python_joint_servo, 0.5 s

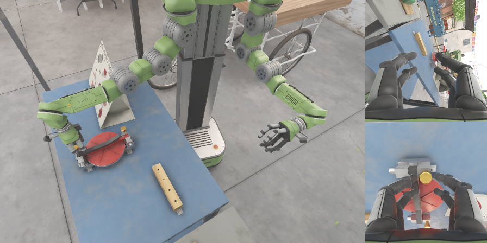R joints 65 49 23 27 135 129 -126, 332 -729 900, -2 7 -100, -97 -26 0, 34, tips 18 -25 146, 18 25 147, -18 25 147, -18 -25 146. L joints 12 -4 78 22 113 -116 112, 576 57 1011, 15 -95 -28, -30 -31 90, 36, tips 18 26 147, 18 -26 147, -18 -26 147, -18 26 147. Torso joints 687. Base. Camera 949 -434 1768, -59 19 -79, 26 97 4
right.servo_j([1.135, 0.851, 0.397, 0.470, 2.349, 2.243, -2.197])
right.gripper.move(0.034)
right.move_thumb(0.018, -0.025, 0.146)
right.move_index(0.018, 0.025, 0.147)
right.move_middle(-0.018, 0.025, 0.147)
right.move_ring(-0.018, -0.025, 0.146)
left.servo_j([0.215, -0.078, 1.356, 0.376, 1.970, -2.018, 1.953])
left.gripper.move(0.036)
left.move_thumb(0.018, 0.026, 0.147)
left.move_index(0.018, -0.026, 0.147)
left.move_middle(-0.018, -0.026, 0.147)
left.move_ring(-0.018, 0.026, 0.147)
torso.move(0.687)
base.move(0.000, 0.000, 0.000)

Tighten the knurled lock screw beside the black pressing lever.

right.servo_j([1.135, 0.835, 0.471, 0.385, 2.348, 2.189, -2.697])
right.gripper.move(0.004)
right.move_thumb(0.018, 0.003, 0.136)
right.move_index(0.018, -0.013, 0.130)
right.move_middle(-0.018, -0.012, 0.131)
right.move_ring(-0.018, 0.012, 0.131)
left.move_middle(-0.018, -0.027, 0.147)
left.move_ring(-0.018, 0.027, 0.147)
